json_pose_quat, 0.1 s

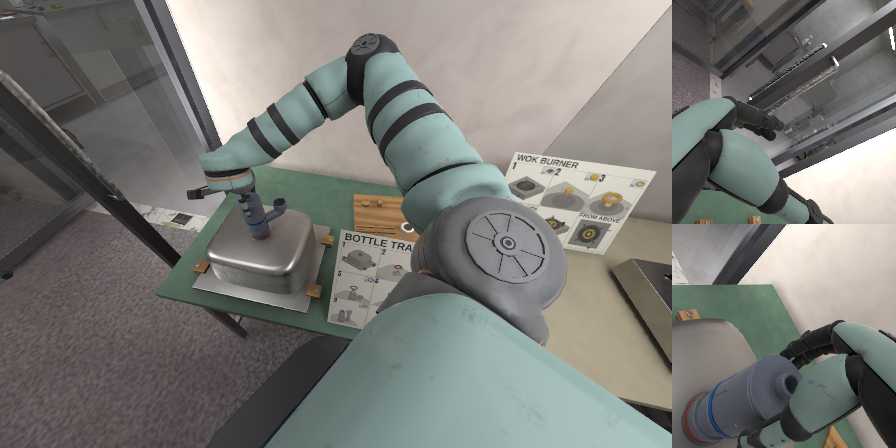R 520 -209 277, 0 0 -100, 82 -57 0, 69, tips 13 -2 105, 18 80 105, 3 80 105. L 480 149 433, 43 -90 10, -88 -39 27, 81, tips 13 10 103, 18 -89 104, 3 -89 105. Base. Head -46 49. Camera 73 -57 708, 42 -47 -78, -72 -70 4
{"right": {"position": [0.520, -0.209, 0.277], "rotation": [0.001, 0.885, 0.466, -0.003], "gripper": 0.069, "thumb": [0.013, -0.002, 0.105], "index": [0.018, 0.080, 0.105], "middle": [0.003, 0.080, 0.105]}, "left": {"position": [0.480, 0.149, 0.433], "rotation": [0.478, 0.612, -0.278, 0.566], "gripper": 0.081, "thumb": [0.013, 0.010, 0.103], "index": [0.018, -0.089, 0.104], "middle": [0.003, -0.089, 0.105]}, "base": [0.000, 0.000, 0.000], "head": [-0.802, 0.853]}

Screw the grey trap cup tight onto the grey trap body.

{"right": {"position": [0.520, -0.210, 0.276], "rotation": [0.001, 0.884, 0.468, -0.001], "thumb": [0.013, -0.001, 0.105], "middle": [0.003, 0.079, 0.105]}, "left": {"position": [0.480, 0.149, 0.432]}, "head": [-0.801, 0.852]}
